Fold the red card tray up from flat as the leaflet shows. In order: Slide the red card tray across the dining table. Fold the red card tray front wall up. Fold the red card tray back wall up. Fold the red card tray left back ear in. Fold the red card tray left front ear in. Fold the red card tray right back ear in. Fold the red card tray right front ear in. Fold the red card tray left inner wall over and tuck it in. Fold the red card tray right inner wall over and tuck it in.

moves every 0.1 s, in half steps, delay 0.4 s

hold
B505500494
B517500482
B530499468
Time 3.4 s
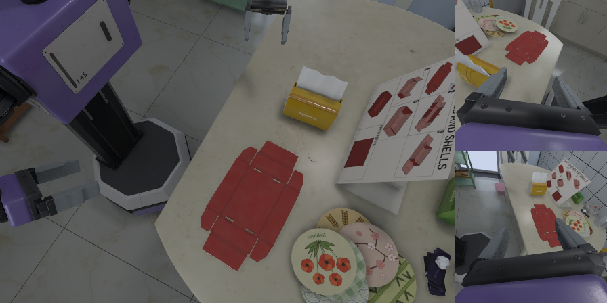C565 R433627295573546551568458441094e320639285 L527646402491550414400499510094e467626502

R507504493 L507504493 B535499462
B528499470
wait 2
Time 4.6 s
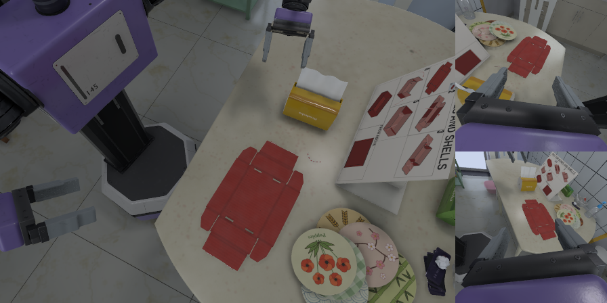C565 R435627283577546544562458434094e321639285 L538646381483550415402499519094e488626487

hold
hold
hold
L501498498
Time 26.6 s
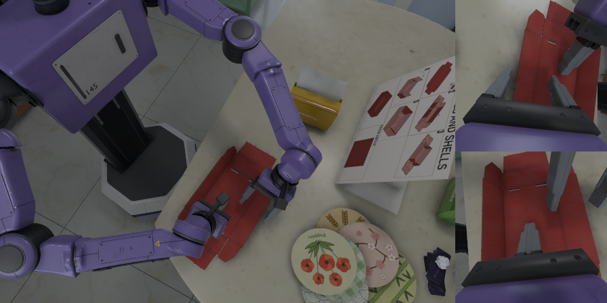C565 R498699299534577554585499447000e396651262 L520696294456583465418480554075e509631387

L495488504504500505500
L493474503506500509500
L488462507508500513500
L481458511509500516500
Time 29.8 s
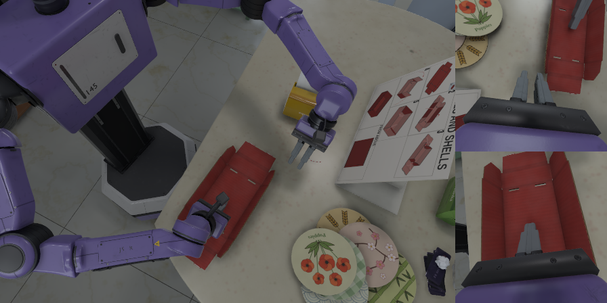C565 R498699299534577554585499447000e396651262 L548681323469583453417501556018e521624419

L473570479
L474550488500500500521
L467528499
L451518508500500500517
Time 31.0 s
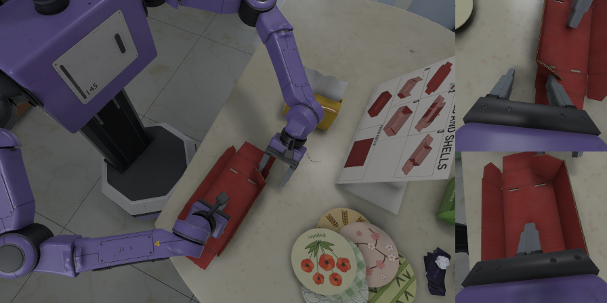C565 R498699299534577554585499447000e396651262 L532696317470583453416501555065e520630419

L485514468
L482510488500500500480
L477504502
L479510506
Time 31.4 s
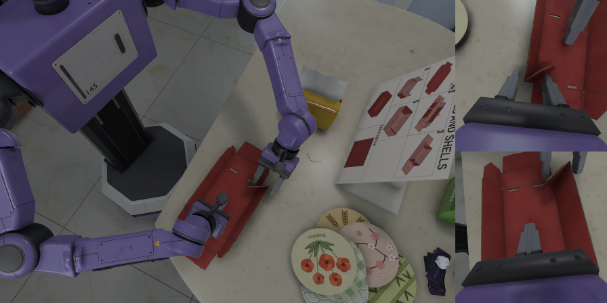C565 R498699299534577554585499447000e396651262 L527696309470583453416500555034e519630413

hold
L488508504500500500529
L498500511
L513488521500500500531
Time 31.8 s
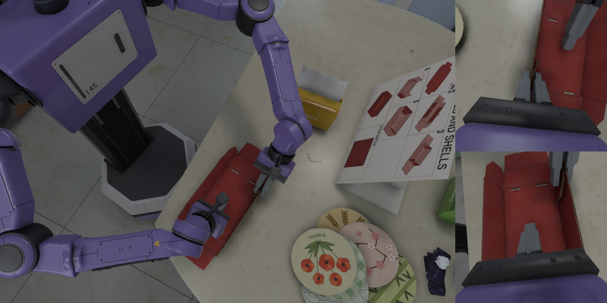C565 R498699299534577554585499447000e396651262 L524696307470583453417500555010e519631410

L523460534
L525438546500500500497
L508428560
L488432579500500500489
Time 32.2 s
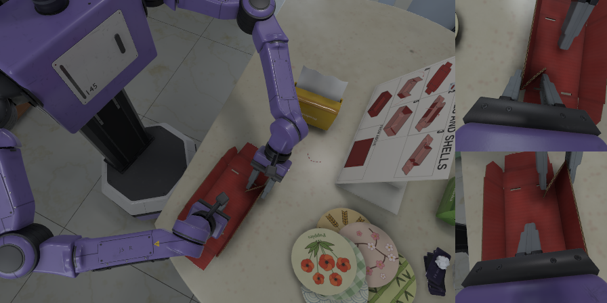C565 R498699299534577554585499447000e396651262 L522697308470583453417501555052e519631412

L457454601
L431476618501500503490
L413494630
L404504633501500503490
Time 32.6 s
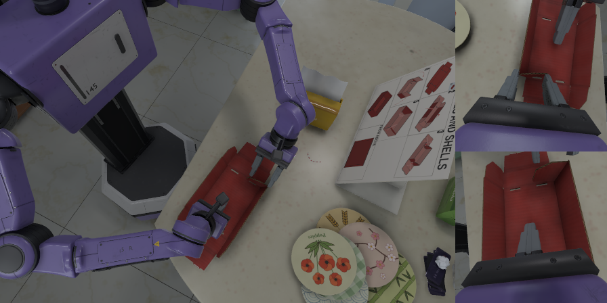C565 R498699299534577554585499447000e396651262 L525687316470583453416501555039e521626420

L403514627
L407526611
L427550566
L449572522
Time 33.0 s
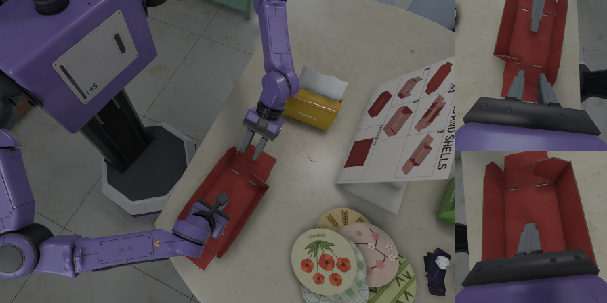C565 R498699299534577554585499447000e396651262 L515683334470583453416501555019e520622439

L472576488e507530478
L487566477502502501520e511530469
L508542470
L527522463500500500520
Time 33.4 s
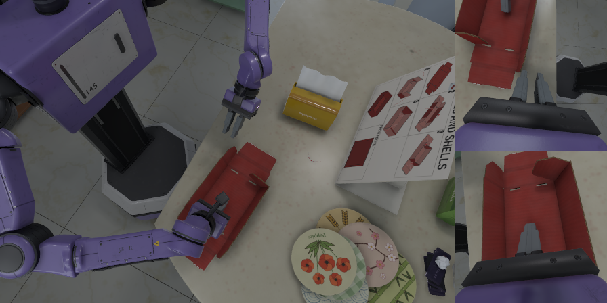C565 R498699299534577554585499447000e396651262 L501687350470583452416501554019e514622457

L529504450
L518494440500500500507
L498488434
L484486434500500500496
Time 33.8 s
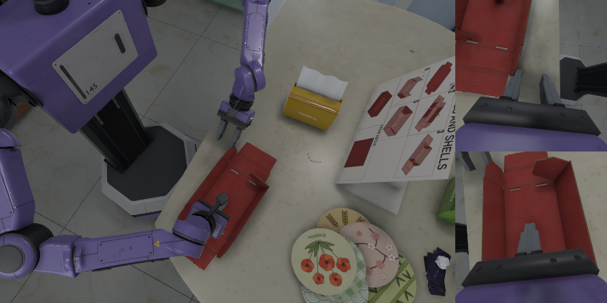C565 R498699299534577554585499447000e396651262 L499697347469583453416500555053e516626453

L471492435
L465500441500500500488
L461510450
L463518461500500500481
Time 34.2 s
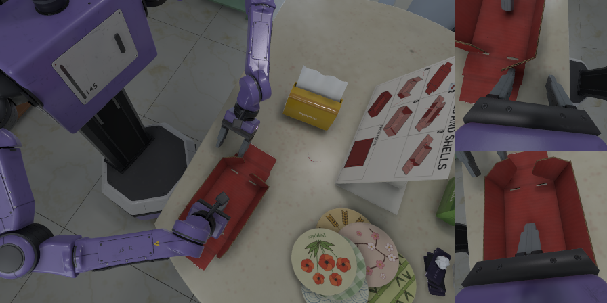C565 R498699299534577554585499447000e396651262 L502696338469583453416500555065e518627445

L480516469
L499510476500500500480
L516506477
L515510481
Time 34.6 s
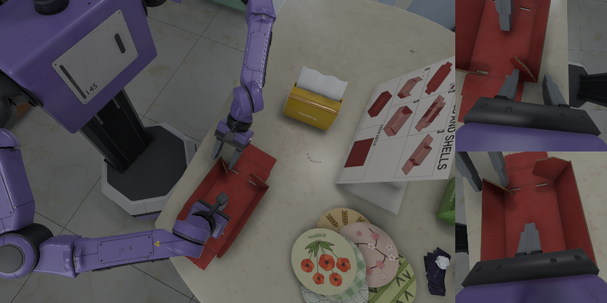C565 R498699299534577554585499447000e396651262 L496696329470583453416501555035e520628436

L515510481
L512508486502500501525
L511502502
L514486519500500500527
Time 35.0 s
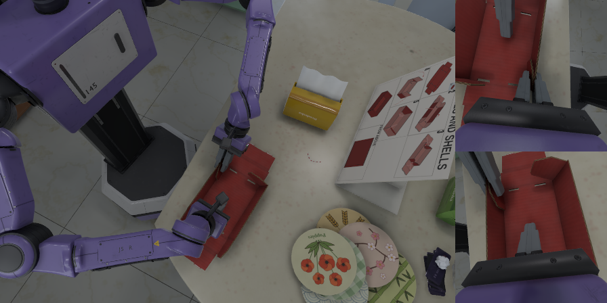C565 R498699299534577554585499447000e396651262 L496696326470583453416501555011e521628432

L521466533
L523450537500500500503
L529432536
R501510498 L528426526500500500475
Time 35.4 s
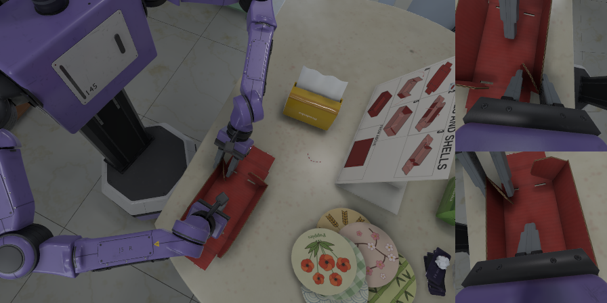C565 R498699299534577554585500448000e396651262 L497697324470583453416500555050e521629430

R499474494499502502500 L524440482498500503500
R497432486499504502510 L519462431494500506472
R499396461500504500506 L515484385490502508500
R501386431500504500509 L510502367487500508495
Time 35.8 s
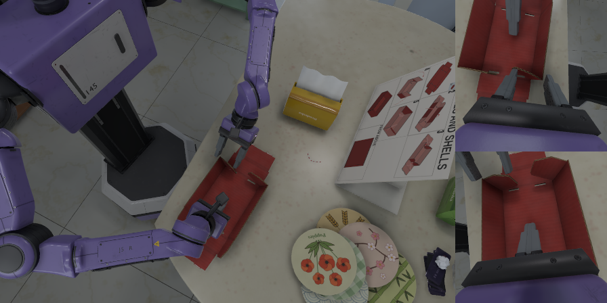C565 R498699299534577554585500448000e396651262 L501689330470583453416501554050e520625437

R506418394e504456483 L503536387
R510454362500502500506e514466490 L498572420
R515484341501500498500e528474497 L497590455
R516496332501500498504 L496588478497500501500
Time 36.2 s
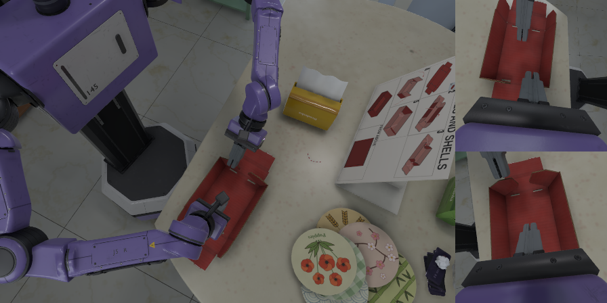C565 R497689296534577553584500446002e395648260 L504683320468581450416500555000e521623433

R514500339501500498500 L497574491
R513500355 L498558496
R508500397 L498538499
R505502443500500500500 L500522500
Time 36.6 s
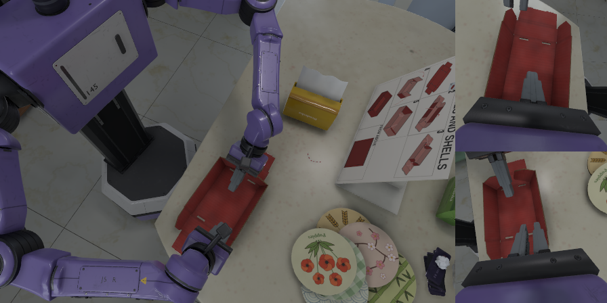C565 R499681275535577553584500445018e396642258 L504692307466578448416500555000e520630419

hold
hold
hold
R504502498
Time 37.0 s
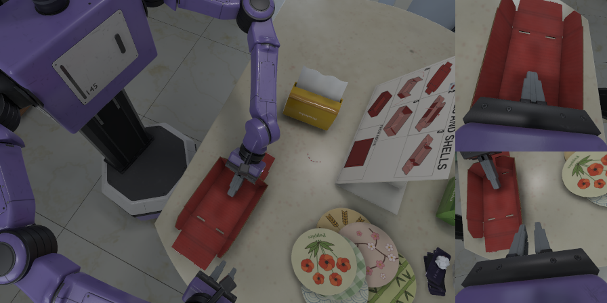C565 R501681254535577554584500445018e405637260 L504699307466577447416501555000e519634417

hold
R505518503
R508546513
R512572525500498500500
R515586532
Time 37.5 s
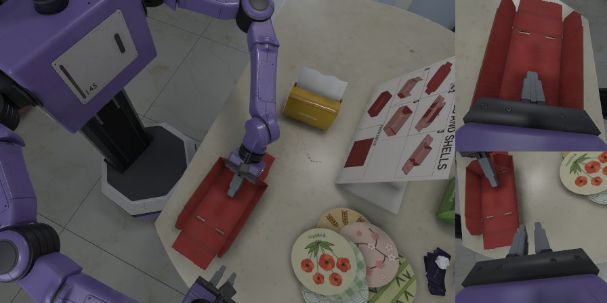C565 R501681252535577554584500445018e407636260 L504699307466577446417501555000e519635417

R511580531500500500504
R506562528
R493538524500500500521
R480520530
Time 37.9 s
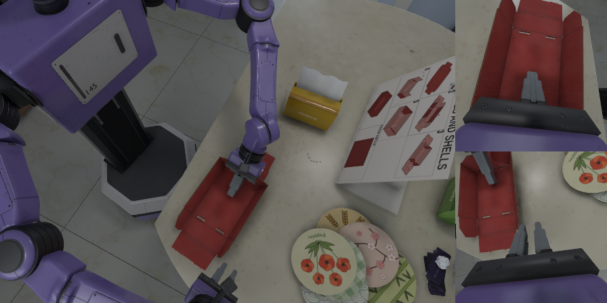C565 R502688255535577554584500446018e408638261 L504699307466577446417501555000e519635417

R475510541500500500517
R484500552
R500492558502500501506
R515488560
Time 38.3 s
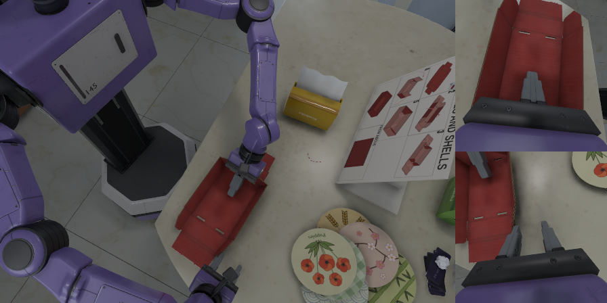C565 R502697259535577554584500446042e408643263 L504699307466577446417501555000e519635417

R526490558502500501495e509512508
R535498555
R540506548500500500488
R544516539
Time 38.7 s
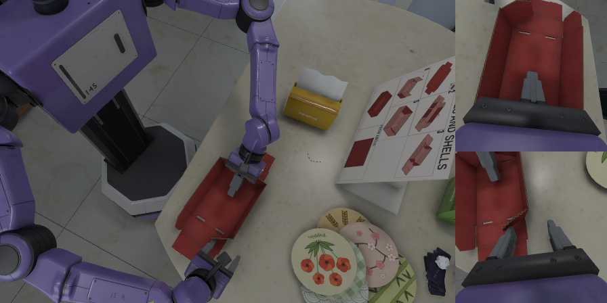C565 R499696267535577554584500446065e401645261 L504699307466577446417501555000e519635417

R533518529500500500481
R514514522
R496508521500500500481
R483506518
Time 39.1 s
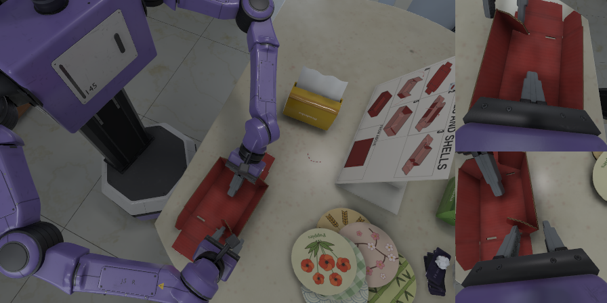C565 R504696276535577554584500446048e403646262 L504699307466577446417501555000e519635417

R486510514500500500497
R489510512502500501500
R492506502502500501529
R487496487
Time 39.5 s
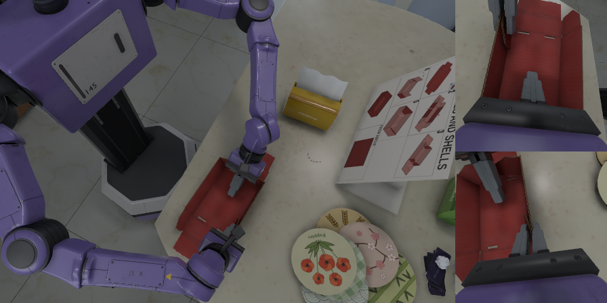C565 R506696280535577554584500446011e405647264 L504699307466577446416502555000e519635417

R480476472502502501535
R476448457
R460432459500500500496
R438428471
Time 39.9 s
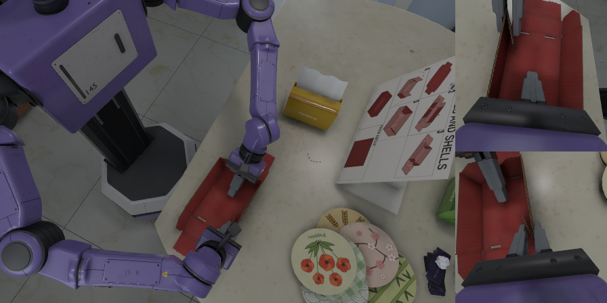C565 R504697282535577554584500446033e403648263 L504699307466577446416501555000e519635417

R407442488500500500487
R375466508
R353488522502500501490
R342498531e340470494
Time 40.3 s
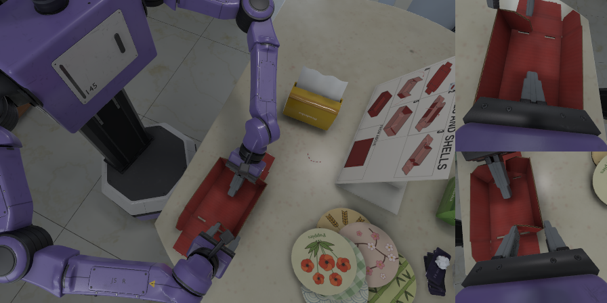C565 R499689276535577554584500446049e399645260 L504699307466577446416501555000e519635417

R341508536502498501490e344460506
R349518539
R384540540
R436564539
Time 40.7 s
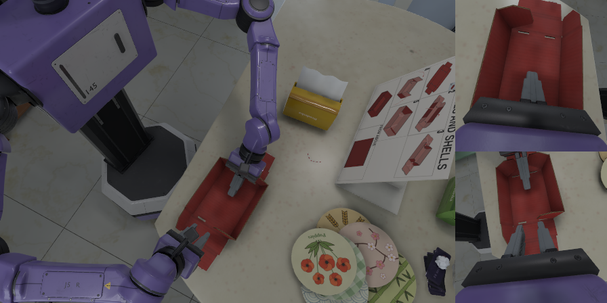C565 R480683277536577553584499445029e381641256 L504699307466577446416501555000e519635417

R482576534
R508572524
R524554511501500503520
R541534493
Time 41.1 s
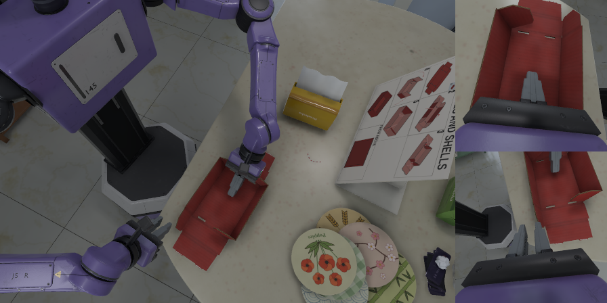C565 R458686283536577553584499445019e357634257 L504699307466577446416502555000e519635417

R553514490500500500528
R562500498500500500500
R561490517500500500507
R557486533
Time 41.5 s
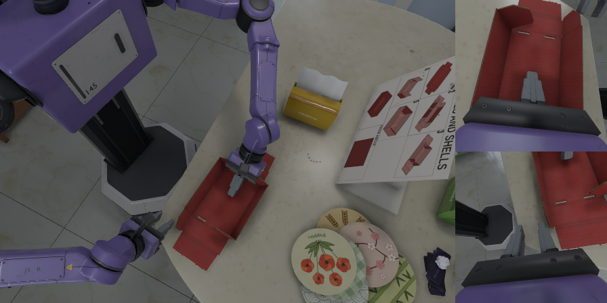C565 R458696287535577554584500446039e357636258 L504699307466577446416501555000e519635417

R551488546500500500496e545526501
R544496553e541528503
R535506555500500500488
R525516553
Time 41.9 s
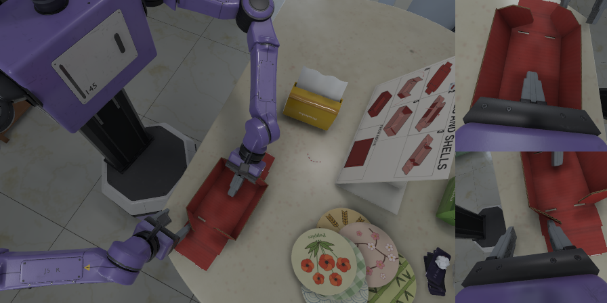C565 R467696287535577554584500446065e364641257 L504699307466577446416501555000e519635417

R519518539502500501481
R521514519
R526510501500500500480
R531506489500500500500
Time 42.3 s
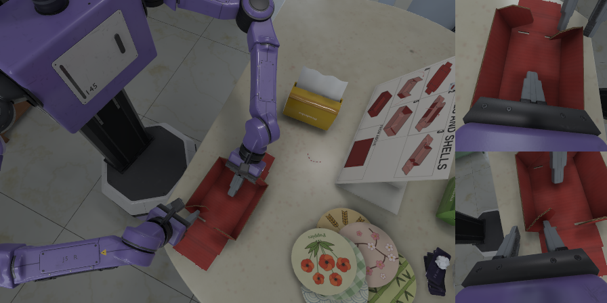C565 R474695296535577554584500446049e371645257 L504699307466577446416501555000e519635417

R523514494
R518510495503500502497
R510506492502500501524
R494498487
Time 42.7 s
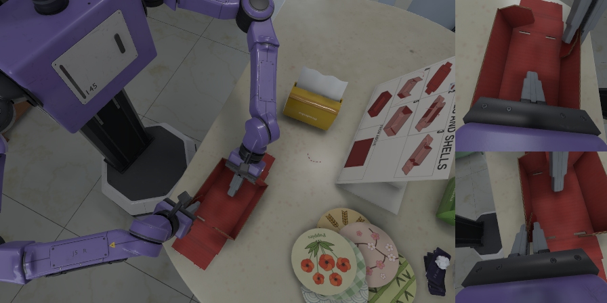C565 R477696298536577553584499446012e375647258 L504699307466577446416501555000e519635417

R484484477500498500534
R477462466
R479444459499500502507
R487428455494500506500
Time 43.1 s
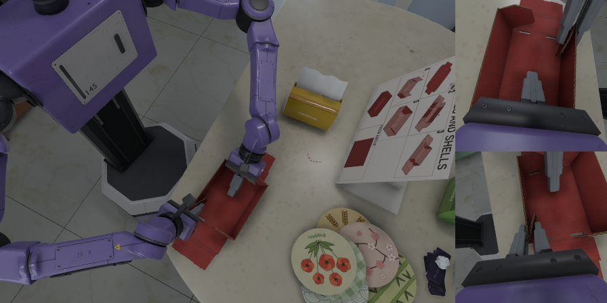C565 R479697298535577554584500445032e377647258 L504699307466577446416501555000e519635417

R508430455481500514519
R538448458464500524500
R563470460452500533516e620468496
R575484463444500537500e639462504
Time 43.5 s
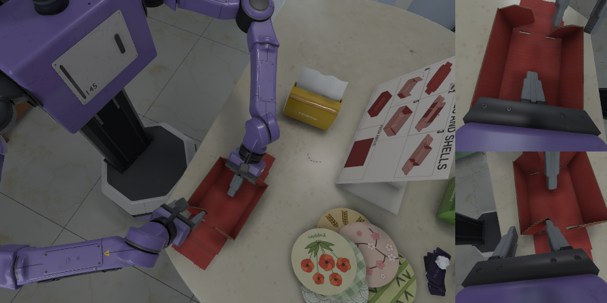C565 R476691293535577554584500446059e374644257 L504699307466577446416501555000e519635417

R563490470453500531500
R542494480468500519500
hold
hold
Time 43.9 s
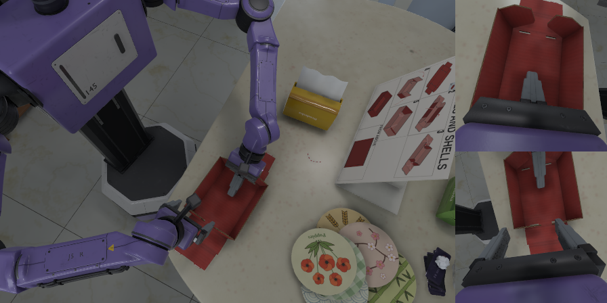C565 R481682286525589539584500446094e382638255 L504699307466577446416501555000e519635417

hold
hold
hold
hold
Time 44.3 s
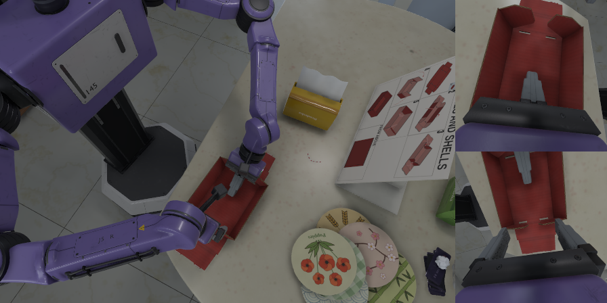C565 R487681284515596522584500446094e397634256 L504699307466577446416501555000e519635417

R504504498
R505506496
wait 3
R504518498
R506532499499502502500
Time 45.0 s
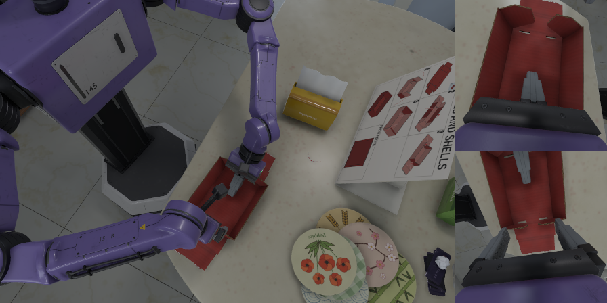C565 R487681284514597522584500446094e397633256 L504699307466577446416501555000e519635417

R506542499
R504540498
R504536498
R502532497500500500475 L500514500
R504530498 L499482502
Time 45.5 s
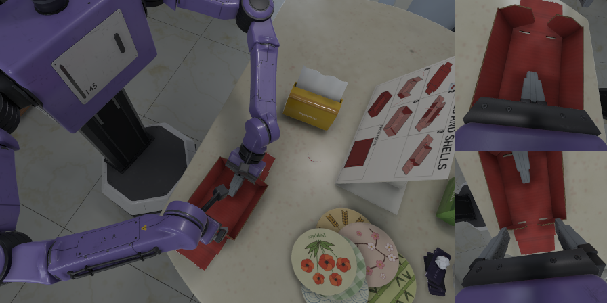C565 R488683283514597522584500446094e398634257 L504699307466577446416501555000e519635417

R503530499502500501464 L501440506504498501500
R503532499 L507400514504488501500
R502528501 L517382526507476500500
R500528500 L529414543513456502500e510446557
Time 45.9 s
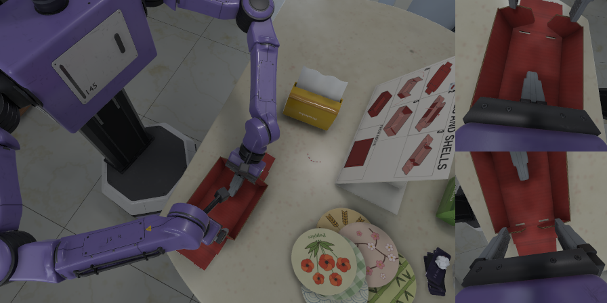C565 R488688284514597521584500446079e398636257 L504699307466577446416501555000e519635417

L543458558519438503500e506454559
L551494568523424506500e502464562
L555510576526418505500e499468562
L554516577526416505500e498472554
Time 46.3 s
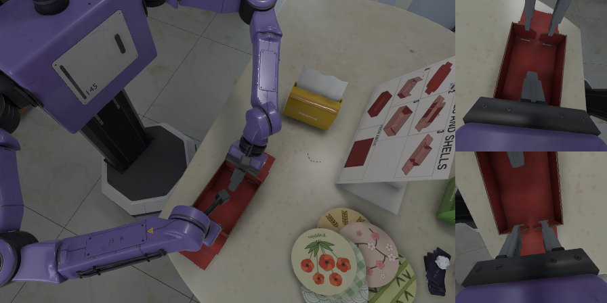C565 R488691283515596522584500445042e398637257 L505687309469578446414500551000e521628420

L555516580526414505500
L555518580526414505500
L554518582526414505500
L554518582526414505500
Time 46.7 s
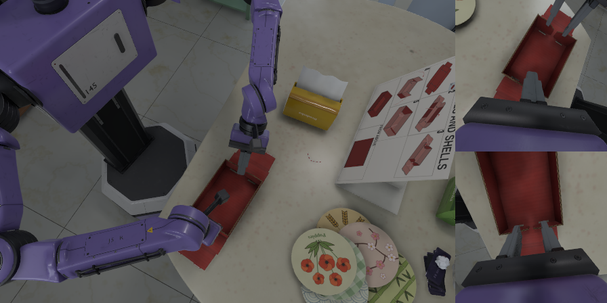C565 R488691284515596522584499445041e398637257 L511682319487584447402495517000e521621430

L551516582526414505500
L550516579526418505500
L545514573524426504500
L532512553519446503500
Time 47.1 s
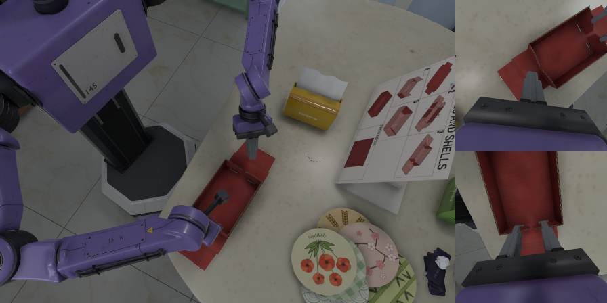C565 R488691284515596522584499445041e398637257 L519684332507590457405493470000e521617437

hold
hold
hold
hold
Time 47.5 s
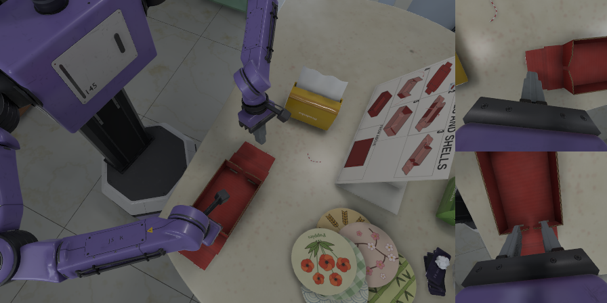C565 R488691284515596522584499445041e398637257 L526686345520595475427497431000e520615440

hold
hold
L503504495
L503506495
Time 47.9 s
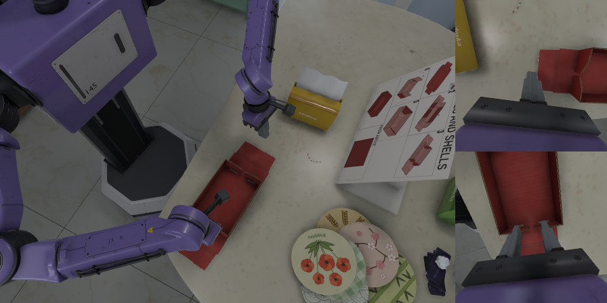C565 R488691284515596522584499445041e398637257 L528687349522596483437500422000e520614439

hold
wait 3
L502532497510500514500
L503560495520500528500
L503580495529500536500
